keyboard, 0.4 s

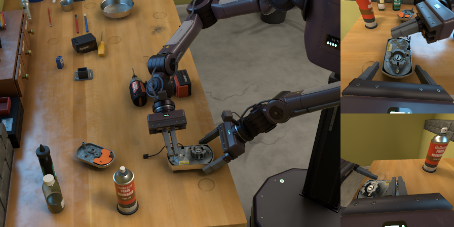R -20 1000 966, 18 41 -89, -98 0 -19, 6. L 75 1036 985, -76 64 -5, -6 0 100, 101. Camera 1070, -2 66 75, 100 3 0

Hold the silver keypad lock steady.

R> f1 x6 L> a2 f4
